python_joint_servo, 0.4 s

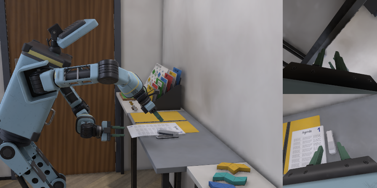R joints 129 26 -124 92 58 -47 -97, 662 -147 116, 63 4 -78, 6 -100 0, 46. L joints 56 8 -89 93 -54 -89 29, 470 -31 10, 100 3 -8, 6 44 90, 32. Torso joints 423. Base. Camera 246 -1896 641, 17 96 -21, 98 -17 1
right.servo_j([2.247, 0.455, -2.164, 1.604, 1.016, -0.827, -1.701])
right.gripper.move(0.046)
left.servo_j([0.981, 0.134, -1.561, 1.630, -0.939, -1.547, 0.507])
left.gripper.move(0.032)
torso.move(0.423)
base.move(0.000, 0.000, 0.000)

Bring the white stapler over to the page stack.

right.servo_j([2.248, 0.456, -2.163, 1.605, 1.016, -0.827, -1.701])
left.servo_j([1.047, 0.125, -1.656, 1.572, -0.922, -1.568, 0.170])
